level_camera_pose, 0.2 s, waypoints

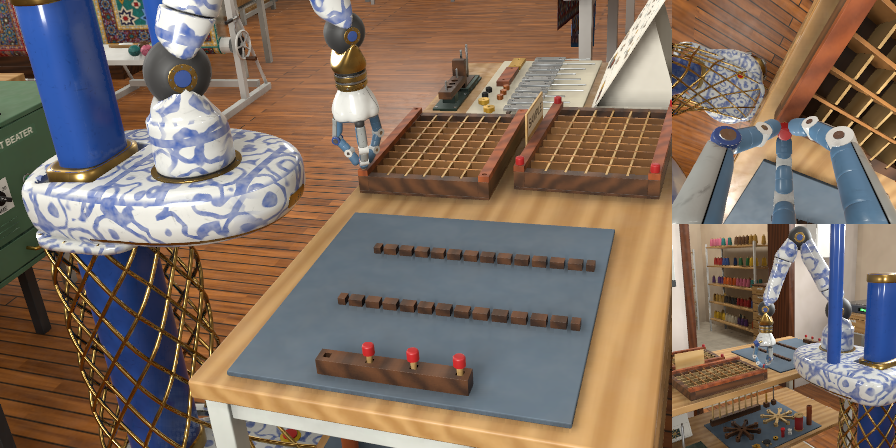R -20 600 1506, 3 100 6, 92 0 -39, 10, tips 0 -13 146, 12 7 146, -11 6 146. Base. Camera 671, -5 44 90, 99 12 0
R495650626503600506592500461010t500500500i500500500m500500500 B500500500

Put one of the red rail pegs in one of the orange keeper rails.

R495652626503600506592500461000t500510495i487492492m513494493
